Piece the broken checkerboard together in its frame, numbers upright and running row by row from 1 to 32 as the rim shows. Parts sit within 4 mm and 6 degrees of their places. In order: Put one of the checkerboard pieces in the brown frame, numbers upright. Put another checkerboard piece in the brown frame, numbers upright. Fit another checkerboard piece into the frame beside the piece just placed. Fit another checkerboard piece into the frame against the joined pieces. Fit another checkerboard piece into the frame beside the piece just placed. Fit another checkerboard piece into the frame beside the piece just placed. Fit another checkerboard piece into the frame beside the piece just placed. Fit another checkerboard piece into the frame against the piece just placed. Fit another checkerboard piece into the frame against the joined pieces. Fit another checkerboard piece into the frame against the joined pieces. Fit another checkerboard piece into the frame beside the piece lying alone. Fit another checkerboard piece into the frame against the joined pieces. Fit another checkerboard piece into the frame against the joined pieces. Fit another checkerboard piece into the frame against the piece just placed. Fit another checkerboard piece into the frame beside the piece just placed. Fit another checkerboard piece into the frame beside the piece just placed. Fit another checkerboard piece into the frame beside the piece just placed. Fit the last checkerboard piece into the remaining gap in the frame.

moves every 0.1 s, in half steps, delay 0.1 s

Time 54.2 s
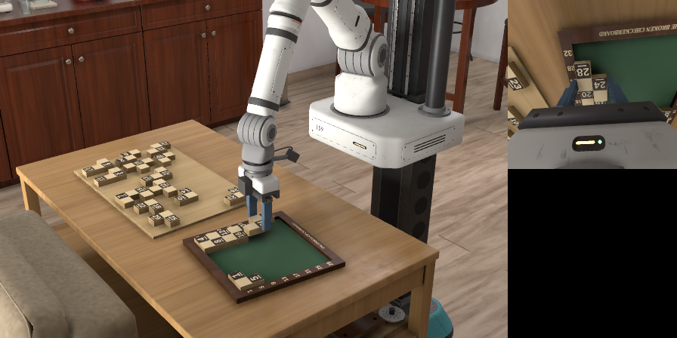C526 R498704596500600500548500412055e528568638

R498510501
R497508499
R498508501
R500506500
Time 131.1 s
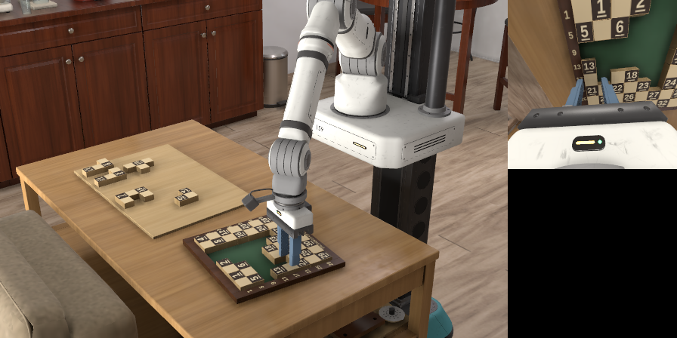C526 R513701554500600499455501589033e540583620

R434484571500546500500
R421492587500556500500
R413496594501560502500
R413498597503562501500
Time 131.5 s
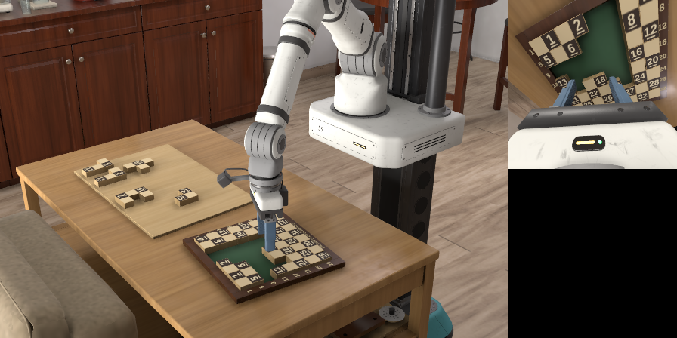C526 R499698569500600499486501599064e534577627

R413500597502562499500
R411500598500562500500
R410500596500562500500
R413498597501562502500
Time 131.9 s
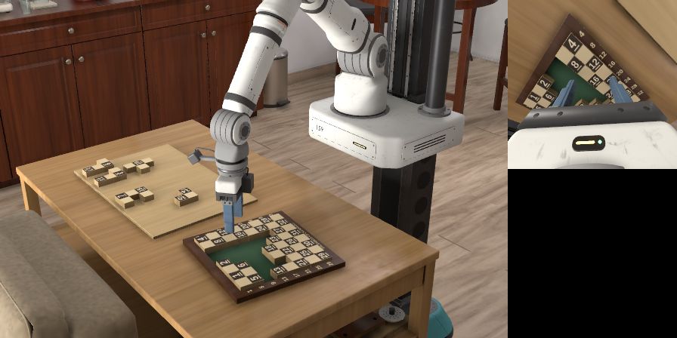C526 R482698589500600499530501596064e523572637

R413498597501562502500
R413498597501562502500
R410500596500562500500
R410500596500562500500
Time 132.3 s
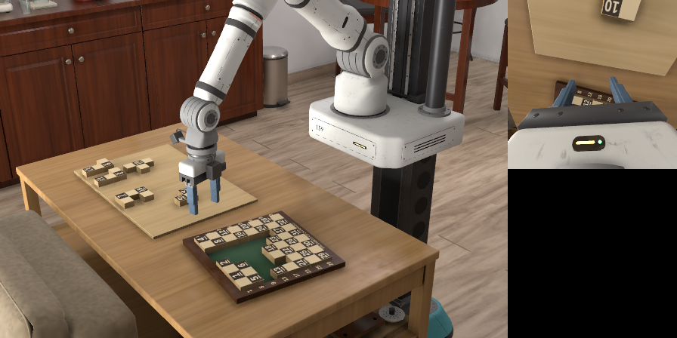C526 R464698608499600500567501574064e513571648

R413500597500562500500
R413498597501562502500
R413500597501562502500
R412500595500560500500
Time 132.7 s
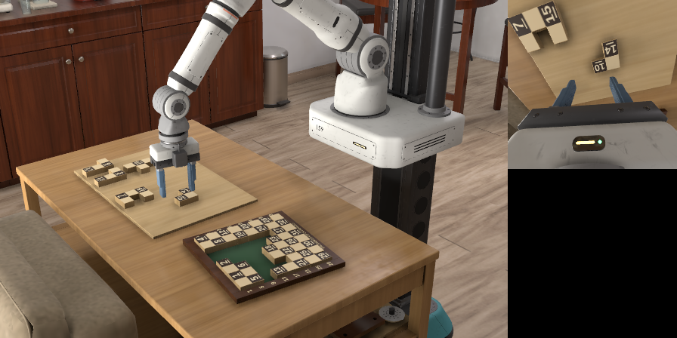C526 R446698628499600500592501538064e504572659

R412500595500560500500
R410500596500562500500
R411500598503562501500
R413500597502562499500
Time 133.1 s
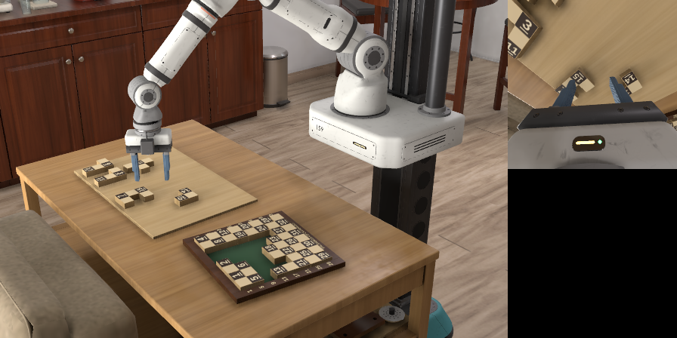C526 R429698648500600499600500496064e495577670

R413500597500562500500
R413500597501562502500
R413504597501562502500
R412508595501562502500
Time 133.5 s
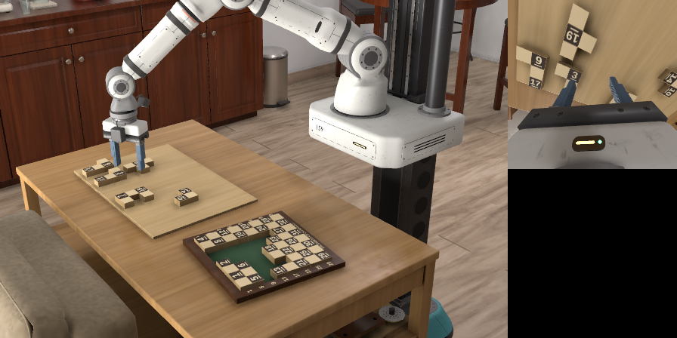C526 R411698667500600500589500454064e486584681

R416512590500558500500
R426512581500552500500
R445512562501540502500
R466510539501524502500
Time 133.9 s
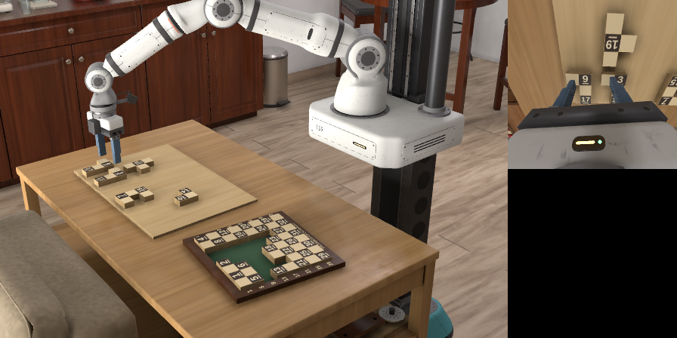C526 R395700685501600500564499424064e478598691

R483506518501510502500
hold
hold
R500500500500500500500
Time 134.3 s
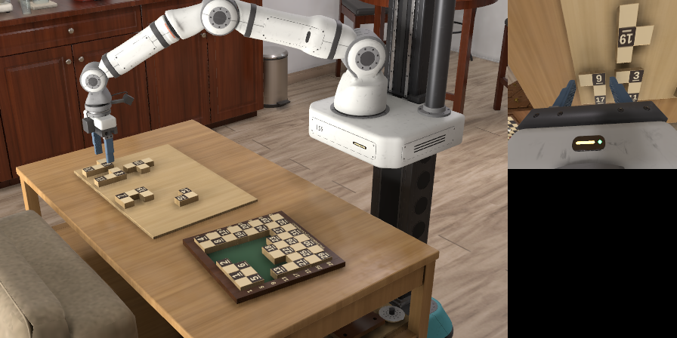C526 R392702689500600500559500419064e476604694

hold
R500500500
hold
R500508500
R500518500
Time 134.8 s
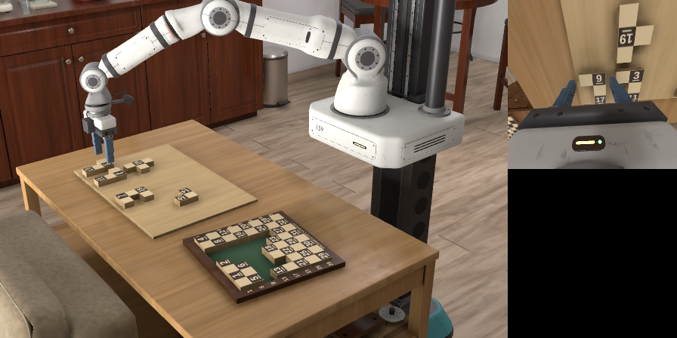C526 R392702689500600500558500419064e476604694

R500524500
R500520500
R500512500
R500508500500500500481
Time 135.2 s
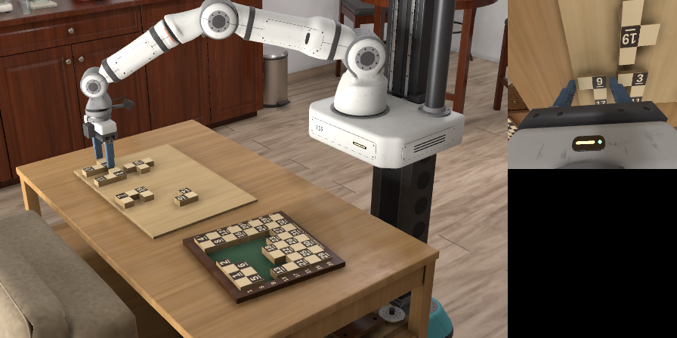C526 R392706689500600500558500419064e475606694

hold
hold
hold
hold
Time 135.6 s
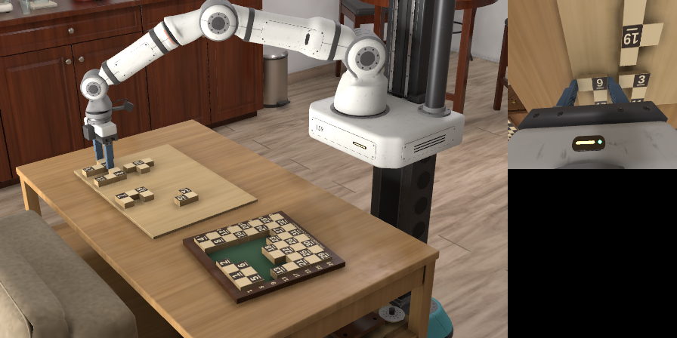C526 R392707689500600500558500419055e475607694

hold
R500498500
R500492500
R500484500
R501474502
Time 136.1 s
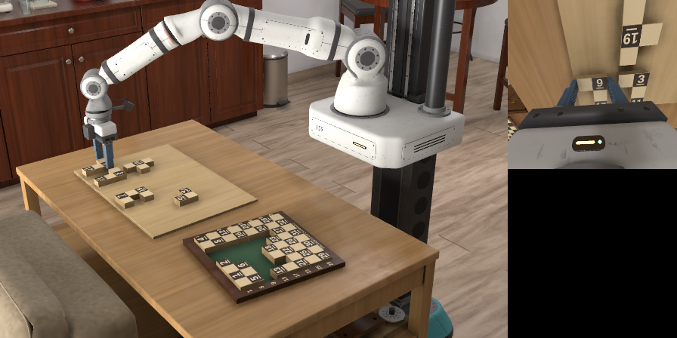C526 R392706689500600500558500419054e475607694

R502468499
R506464494500496500500
R514468481500488500500
R533476459500474500500
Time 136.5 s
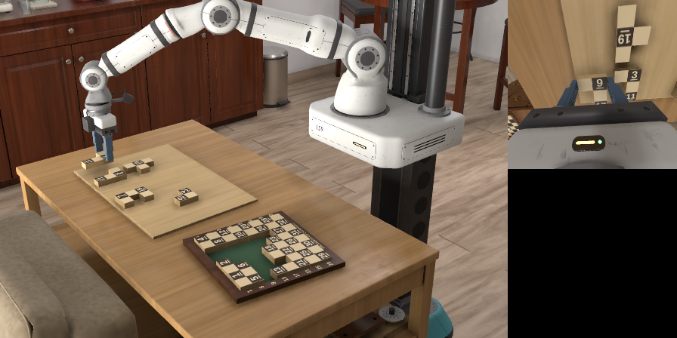C526 R392700688500600500560500420054e476603694

R553482435500460500500
R569488412500446500500
R580494398500438500500
R584498394499434498500
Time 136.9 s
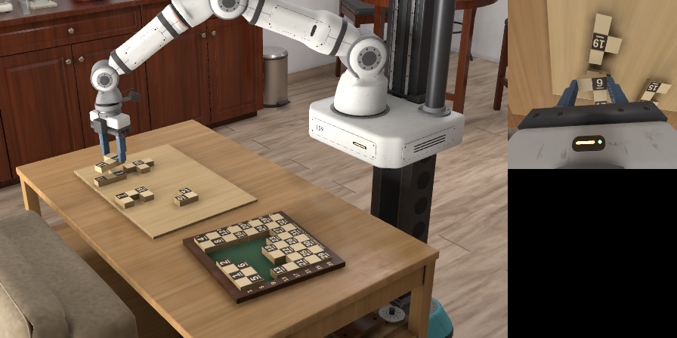C526 R403697674500600500581501442054e481592688

R585498392499434498500
R585498392499434498500
R585498392500434500500
R585500392500432500500
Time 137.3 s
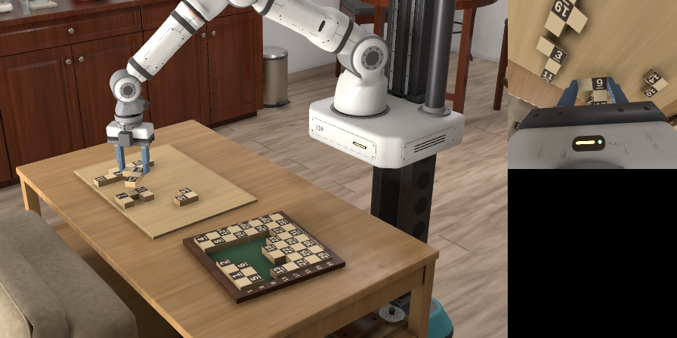C526 R420697652500600500599500484054e489582676

R585500395499432498500
R585500395499434498500
R584500394499434498500
R585498392499434498500
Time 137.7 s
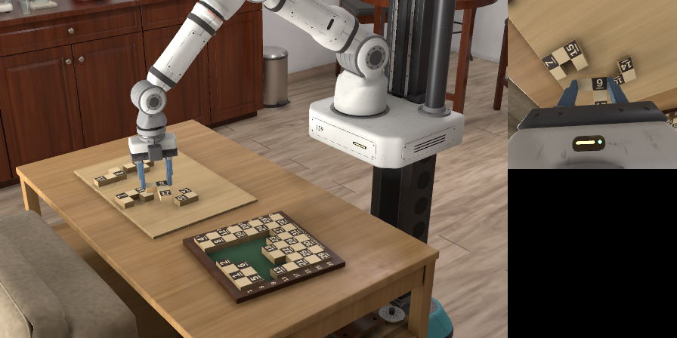C526 R437697630500600500595500531054e498577664

R585498392499434498500
R586500394499434498500
R584500394500434500500
R584498394498434501500
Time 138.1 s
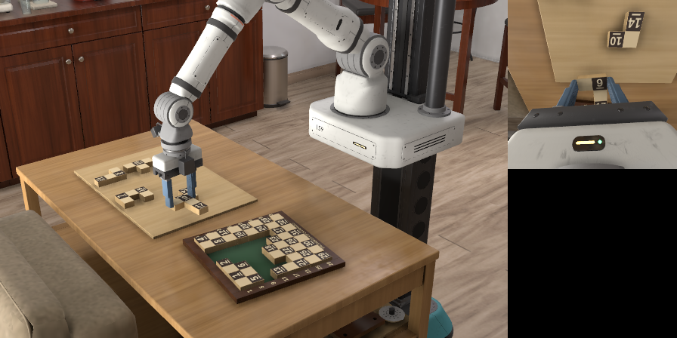C526 R454697608500600501571499571054e506575652

R584498394497434499500
R585500392499432498500
R585500392499432498500
R585502392500434500500
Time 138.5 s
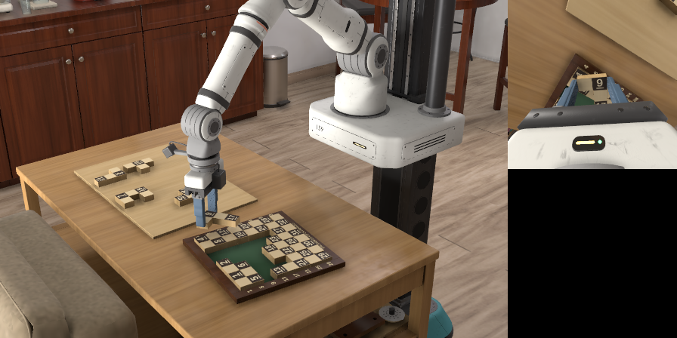C526 R471697587500600500531500595054e516576640

R585502395500434500500
R585508395500434500500
R582514395499434498500
R574518404499440498500
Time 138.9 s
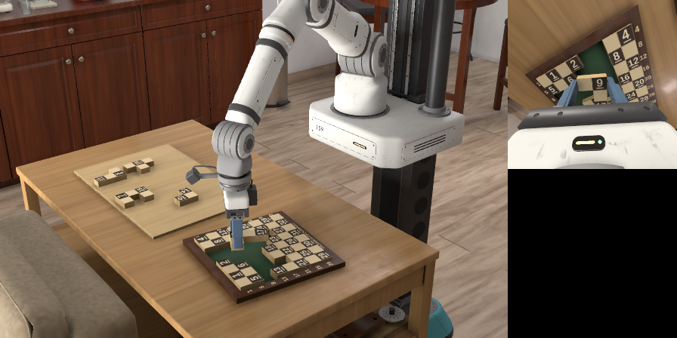C526 R488698565500600501485499599054e525581629

R564520418499450498500
R543516446497466499500
R525512469498480501500
R510506489
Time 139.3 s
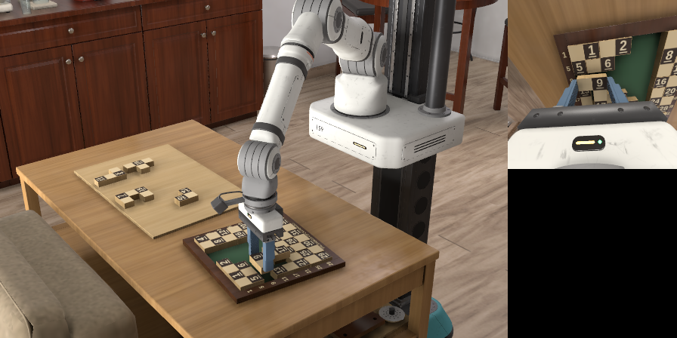C526 R499702550500600500455500589054e532590620

hold
hold
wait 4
R501502502
R501504502
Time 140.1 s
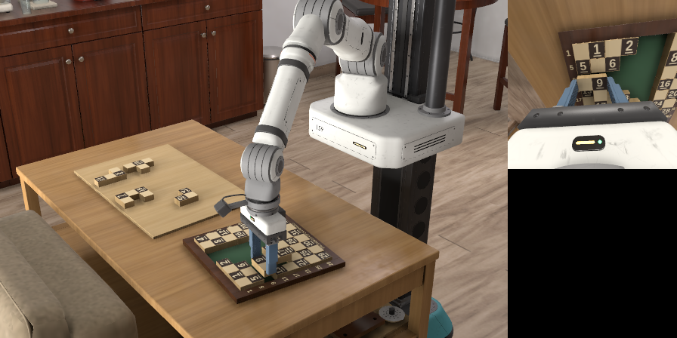C526 R500702549500600500453500588054e533591619

R500506500
R500508500
R500512500
R501512502
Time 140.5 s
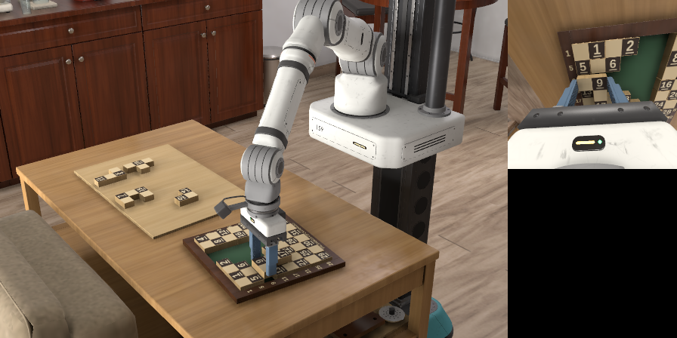C526 R500703549500600500453500588054e533592618

R500512500
R502510499
R502510499500498500500
R502508499
